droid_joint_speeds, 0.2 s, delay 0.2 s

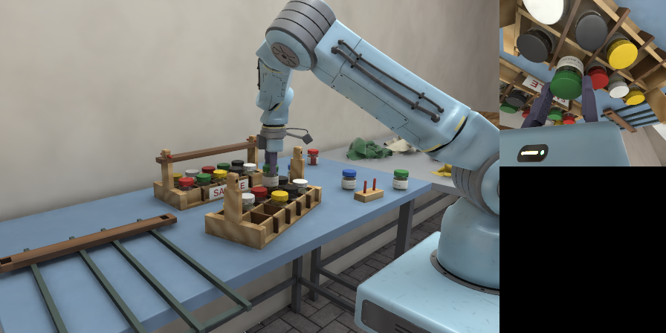R joints -42 53 -65 102 -104 -74 97, 572 19 119, 0 1 -100, -87 50 0, 44. Torso joints 518. Base. Camera -93 696 383, 72 -64 -26, -67 -75 0

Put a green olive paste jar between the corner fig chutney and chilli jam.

[0.03, 0.08, 0.07, 0.03, 0.07, 0.09, -0.07, 0.52, 0.000, 0.000, 0.000, 0.00]
